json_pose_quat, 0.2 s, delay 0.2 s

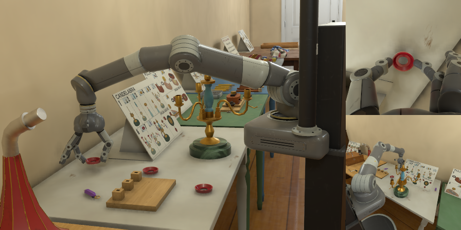R 673 374 852, 0 0 -100, 82 57 0, 51, tips 0 -39 176, 30 107 170, 0 36 178, -30 107 170. Base. Camera -502 1434 1374, 58 -78 -24, -81 -59 -5
{"arm": {"position": [0.673, 0.374, 0.852], "rotation": [0.000, 0.464, 0.886, 0.000], "gripper": 0.051, "thumb": [0.000, -0.039, 0.176], "index": [0.030, 0.107, 0.170], "middle": [0.000, 0.036, 0.178], "ring": [-0.030, 0.107, 0.170]}, "base": [0.000, 0.000, 0.000]}

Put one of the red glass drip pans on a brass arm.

{"arm": {"position": [0.668, 0.371, 0.866], "gripper": 0.037, "thumb": [0.000, -0.029, 0.174], "index": [0.030, 0.100, 0.175], "middle": [0.000, 0.021, 0.175], "ring": [-0.030, 0.098, 0.176]}}
